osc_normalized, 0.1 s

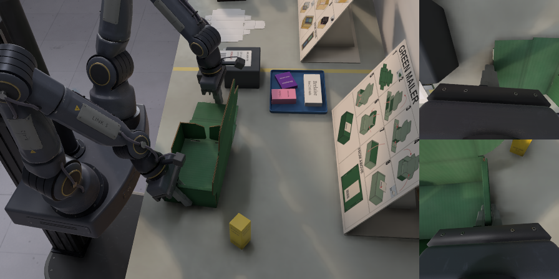R 379 -146 22, 51 1 -86, 2 -100 0, 9. L 381 229 14, 12 1 -99, -5 -100 -2, 0. Base. Camera 656 -811 1039, -19 64 -74, 97 22 -6

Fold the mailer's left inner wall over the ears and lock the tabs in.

[0.000, 0.000, 0.000, 0.000, 0.000, 0.000, 0.86, -0.008, -0.001, 0.009, 0.004, -0.162, 0.003, 1.00, 0.000, 0.000, 0.000]
